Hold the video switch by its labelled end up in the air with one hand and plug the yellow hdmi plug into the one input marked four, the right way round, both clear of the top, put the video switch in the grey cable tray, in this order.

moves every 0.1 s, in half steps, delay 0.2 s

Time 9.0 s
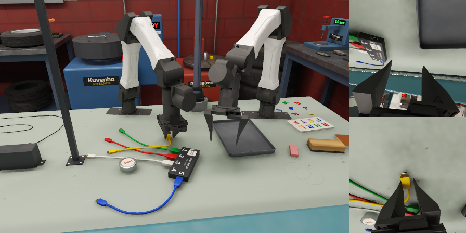C527 R493622446502600496597499525019 L534605414480579442595500468075

hold
R493498493498498502500 L486492484
R495466493498500500500 L486494486
R497438492498506498500 L491496491498496500500
R495414493498514496500 L496500499501496496500
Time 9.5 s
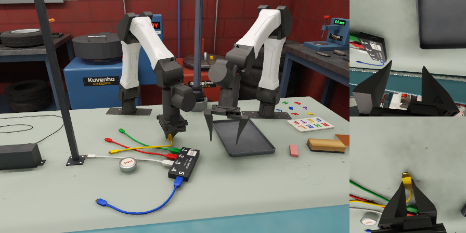C527 R493622446502600496597499525019 L534605414480579442595500468075

R491394491497524492500 L492500501
R483386494497534488500 L486498502503496494500
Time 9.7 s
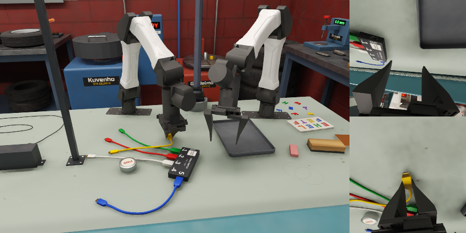C527 R493619446502600497597499524019 L534605414480579442595500468075

R472384500497542488500 L478496503
R462390503498548488500 L474494503
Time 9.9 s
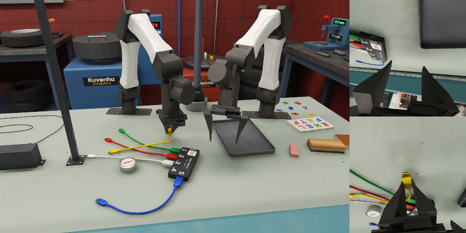C527 R492612444504600494598497519019 L533605414481579442595500468075

R454398500499552490500 L472496502501496494500
R447410497497554492500 L472498500499498494500
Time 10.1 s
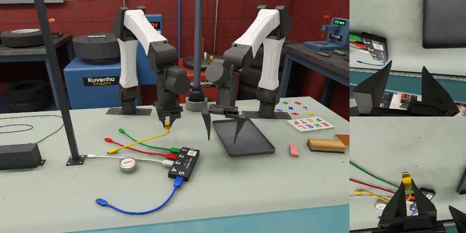C527 R490605443506599492599495510019 L531605414481579442595499468075

R439430498496556497500 L465498492496498499500
R436452500494556499500 L456498485492498501500
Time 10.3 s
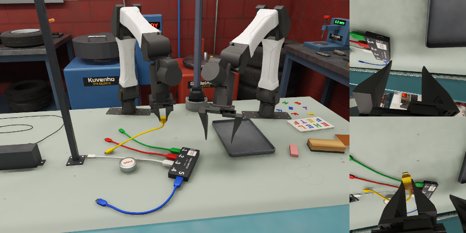C527 R486599442507599490600493498019 L529604414481579442595499468075

R442464491491554493500 L455504494496498501500
R449474476486552486500 L450508504498498498500
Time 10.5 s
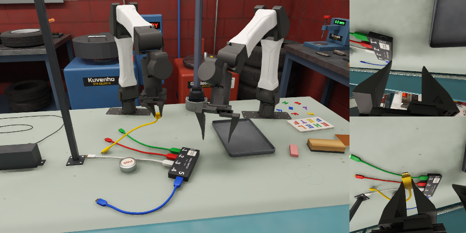C527 R482596441507599488599492486019 L527604414481579442594499467075

R448488474486552484500 L441510511500496498500
R448498470484552482500 L433512514
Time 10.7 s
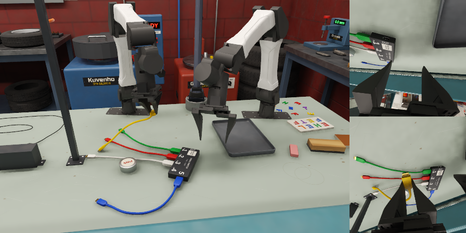C527 R478593439507598484596489474019 L524605415481579442594498467075

R454496468482550482500 L431514515500494500500
R460488469482546482500 L437518510500492500500
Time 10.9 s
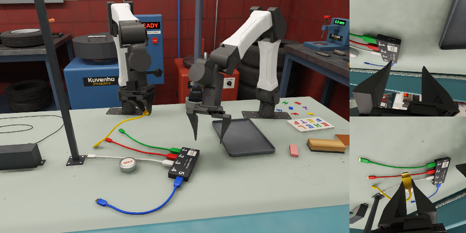C527 R473593438507598482592487463019 L519605416480579442594499466075

R468474474486538484500 L448516501498492502500
R480466482488530487500 L456512489495492505500
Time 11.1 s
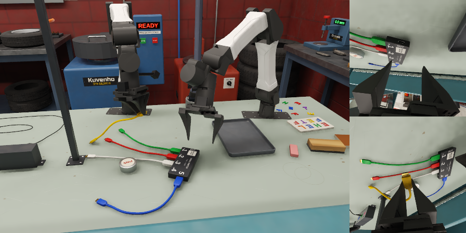C527 R468594437507597478586483453019 L514606417479579442594500466075

R491468491493520489500 L470508486495492505500
hold
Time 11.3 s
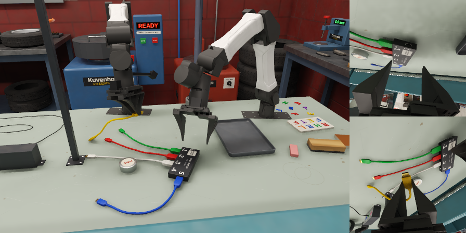C527 R466593435507597476582480446019 L511607417479579442594500466075

R504476498
hold
